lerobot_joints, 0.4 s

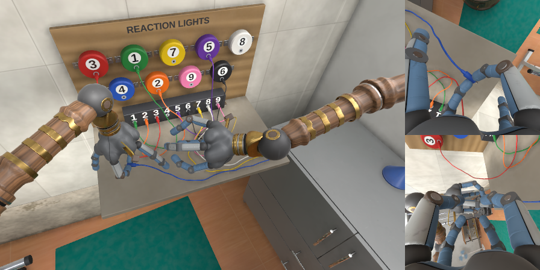R joints 42 90 -115 132 -7 -34 -44, 611 85 237, 52 78 -34, -72 19 -67, 55, tips 0 -37 179, 38 0 179, 0 37 179, -37 0 179. L joints 53 75 -89 102 83 -92 28, 658 236 122, -7 -10 -99, -93 37 3, 7, tips 0 13 162, 121 0 175, 0 -13 162, -117 0 176. Torso joints 394. Base. Camera 169 184 821, 60 -24 -77, -33 -94 4
{"right_j1.pos": 42.2, "right_j2.pos": 89.6, "right_j3.pos": -114.5, "right_j4.pos": 131.6, "right_j5.pos": -7.2, "right_j6.pos": -34.0, "right_j7.pos": -43.5, "right_grip.pos": 28, "right_thumb_x.pos": 0.0, "right_thumb_y.pos": -37.4, "right_thumb_z.pos": 178.8, "right_index_x.pos": 37.5, "right_index_y.pos": 0.0, "right_index_z.pos": 178.7, "right_middle_x.pos": 0.2, "right_middle_y.pos": 37.4, "right_middle_z.pos": 178.8, "right_ring_x.pos": -37.1, "right_ring_y.pos": 0.0, "right_ring_z.pos": 179.0, "left_j1.pos": 52.9, "left_j2.pos": 75.3, "left_j3.pos": -88.7, "left_j4.pos": 102.5, "left_j5.pos": 83.1, "left_j6.pos": -92.3, "left_j7.pos": 27.9, "left_grip.pos": 3, "left_thumb_x.pos": 0.0, "left_thumb_y.pos": 12.8, "left_thumb_z.pos": 162.2, "left_index_x.pos": 120.9, "left_index_y.pos": 0.2, "left_index_z.pos": 175.5, "left_middle_x.pos": -0.2, "left_middle_y.pos": -13.4, "left_middle_z.pos": 162.1, "left_ring_x.pos": -117.0, "left_ring_y.pos": 0.2, "left_ring_z.pos": 176.4, "t1.pos": 394.1, "forward.pos": 0.0, "left.pos": 0.0, "turn_left.pos": 0.0}

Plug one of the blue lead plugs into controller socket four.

{"right_j1.pos": 42.2, "right_j2.pos": 89.8, "right_j3.pos": -114.4, "right_j4.pos": 131.7, "right_j5.pos": -7.1, "right_j6.pos": -34.0, "right_j7.pos": -43.5, "right_grip.pos": 29, "right_thumb_x.pos": 0.0, "right_thumb_y.pos": -37.0, "right_thumb_z.pos": 178.7, "right_index_x.pos": 37.7, "right_index_y.pos": -0.1, "right_index_z.pos": 178.6, "right_middle_x.pos": 0.2, "right_middle_y.pos": 37.7, "right_middle_z.pos": 178.8, "right_ring_x.pos": -36.9, "right_ring_y.pos": 0.0, "right_ring_z.pos": 178.9, "left_j1.pos": 47.8, "left_j2.pos": 77.4, "left_j3.pos": -84.7, "left_j4.pos": 95.3, "left_j5.pos": 89.1, "left_j6.pos": -93.4, "left_j7.pos": 14.4, "left_grip.pos": 0, "left_thumb_x.pos": 0.0, "left_thumb_y.pos": 5.4, "left_thumb_z.pos": 156.8, "left_index_x.pos": 120.7, "left_index_y.pos": 0.2, "left_index_z.pos": 175.6, "left_middle_x.pos": 0.0, "left_middle_y.pos": -1.8, "left_middle_z.pos": 153.8, "left_ring_x.pos": -116.6, "left_ring_y.pos": 0.2, "left_ring_z.pos": 176.6, "t1.pos": 393.0, "forward.pos": -0.1, "left.pos": 0.0, "turn_left.pos": 0.0}
